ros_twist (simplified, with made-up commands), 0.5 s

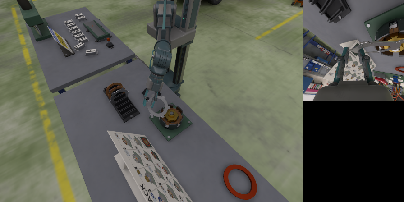R 647 628 151, 49 20 -85, -79 52 -33, 27. Base. Camera 862 976 735, -33 -49 -81, -82 58 -2

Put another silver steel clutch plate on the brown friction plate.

twist: {linear: {x: -0.061, y: 0.083, z: -0.063}, angular: {x: 0.61, y: 0.16, z: 0.17}}
gripper: {position: 0.000}
cmd_vel: {linear: {x: 0.000, y: 0.000}, angular: {z: 0.000}}
